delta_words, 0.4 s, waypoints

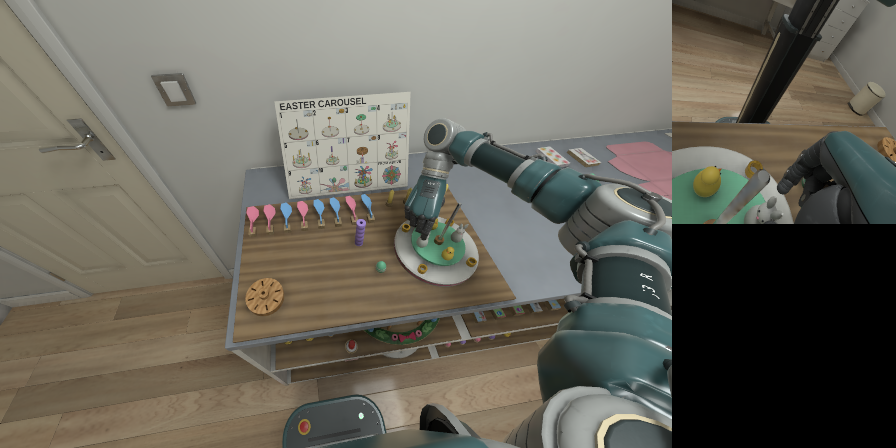R 228 505 378, 13 99 -7, -49 0 -87, 15, tips 15 26 124, 16 68 125, 6 43 71, -10 40 61, -22 39 55. Base. Camera 619, 0 79 62, 100 0 0

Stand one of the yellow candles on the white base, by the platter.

R left 50 up 63 away 44 tipnear 1 cw 27 tipright 1 open 1t500500500i499500500m500501503r500499503l500500504 B500500500
